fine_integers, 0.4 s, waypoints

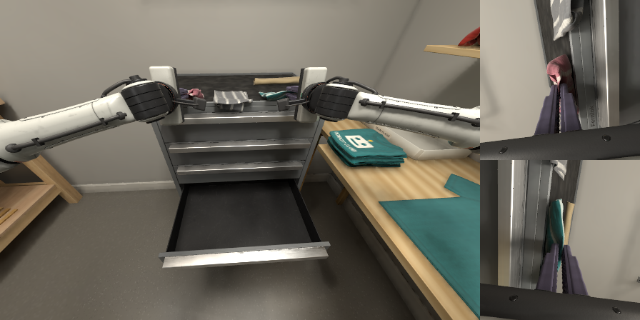R 712 -206 1006, 98 1 -22, 22 0 98, 8. L 703 152 1007, 97 1 -25, -25 0 -97, 4. Base. Head -3 40. Camera 155 -4 1178, 77 -4 -64, -5 -100 0
71214,-20569,100568,13661,13766,11088,774,70311,15163,100701,-14014,13844,-10729,363,0,0,0,-524,6972

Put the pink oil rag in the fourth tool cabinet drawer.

65060,-20909,105580,16972,17211,7994,542,64171,15508,106923,-17263,17039,-7736,371,-1,0,0,-522,6980
